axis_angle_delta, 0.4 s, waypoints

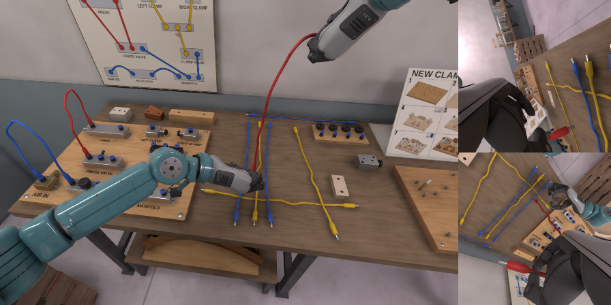R 543 -289 438, 94 -13 -31, -18 59 -79, 0, tips 17 40 106, 19 56 106, 6 45 63. L 471 -146 144, 60 -61 -52, 72 70 2, 13, tips 18 -27 106, 18 -67 108, 6 -43 74. Base. Head -13 46. Camera 134 -18 584, 68 -15 -72, -22 -98 0

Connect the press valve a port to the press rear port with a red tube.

right position: 0.0 0.0 0.0; rotation: 0.73 -0.05 0.68 0.1; thumb: 0.5 2.2 -1.6; index: 0.4 -1.9 -1.3; middle: 0.0 0.0 0.0
left position: 2.0 -2.0 -0.5; rotation: 0.98 -0.15 -0.15 0.8; gripper: 1.3; thumb: 0.0 0.0 0.0; index: 0.0 0.0 0.0; middle: 0.0 0.0 0.0
base: 0.0 0.0 0.0
